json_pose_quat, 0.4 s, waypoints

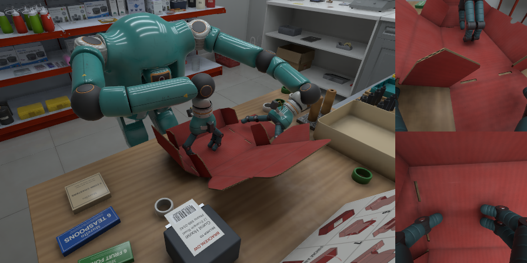R 517 -54 811, 1 0 -100, -1 100 0, 59, tips 0 -38 137, 12 38 138, -12 38 138. L 576 125 820, -22 -78 -59, -96 27 0, 126, tips 0 101 126, 12 -102 129, -12 -101 129. Base. Camera 1023 -424 1335, -67 47 -58, 58 82 -2
{"right": {"position": [0.517, -0.054, 0.811], "rotation": [0.007, -0.007, 1.000, -0.002], "gripper": 0.059, "thumb": [0.000, -0.038, 0.137], "index": [0.012, 0.038, 0.138], "middle": [-0.012, 0.038, 0.138]}, "left": {"position": [0.576, 0.125, 0.820], "rotation": [0.363, 0.539, -0.708, 0.274], "gripper": 0.126, "thumb": [0.000, 0.101, 0.126], "index": [0.012, -0.102, 0.129], "middle": [-0.012, -0.101, 0.129]}, "base": [0.000, 0.000, 0.000]}

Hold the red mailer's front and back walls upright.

{"right": {"position": [0.516, -0.053, 0.798], "rotation": [0.006, -0.007, 1.000, 0.001], "thumb": [0.000, -0.037, 0.139], "index": [0.012, 0.041, 0.139], "middle": [-0.012, 0.038, 0.139]}, "left": {"position": [0.521, 0.120, 0.820], "rotation": [0.366, 0.552, -0.691, 0.292], "middle": [-0.012, -0.103, 0.128]}}
